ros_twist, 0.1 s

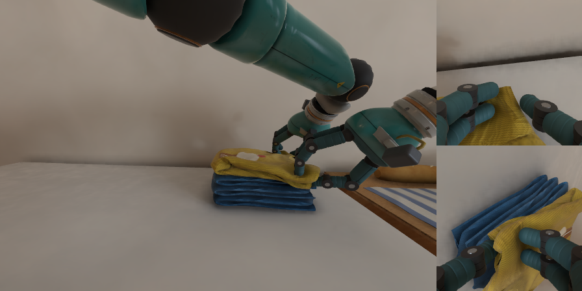R 511 -125 879, 43 64 -64, 2 70 71, 19, tips 0 -19 144, 12 17 146, -12 18 146. L 700 -138 885, 71 20 -67, -1 -96 -29, 21, tips 0 19 145, 12 -18 146, -12 -22 147. Base. Head 6 9. Camera 189 9 976, 98 10 -15, 10 -100 0

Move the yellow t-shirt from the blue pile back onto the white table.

right_twist: {linear: {x: -0.001, y: -0.008, z: -0.009}, angular: {x: 0.00, y: 0.00, z: 0.00}}
right_gripper: {position: 0.014}
right_thumb: {thumb_x: 0.000, thumb_y: -0.022, thumb_z: 0.010}
right_index: {index_x: 0.000, index_y: 0.022, index_z: 0.012}
right_middle: {middle_x: 0.000, middle_y: 0.012, middle_z: 0.011}
left_twist: {linear: {x: 0.001, y: 0.004, z: 0.011}, angular: {x: 0.00, y: 0.00, z: 0.00}}
left_gripper: {position: 0.009}
left_thumb: {thumb_x: 0.000, thumb_y: -0.061, thumb_z: -0.020}
left_index: {index_x: 0.000, index_y: 0.051, index_z: -0.010}
left_middle: {middle_x: 0.000, middle_y: 0.044, middle_z: -0.020}
cmd_vel: {linear: {x: 0.000, y: 0.000}, angular: {z: 0.00}}
head: {pan: 0.00, tilt: 0.00}
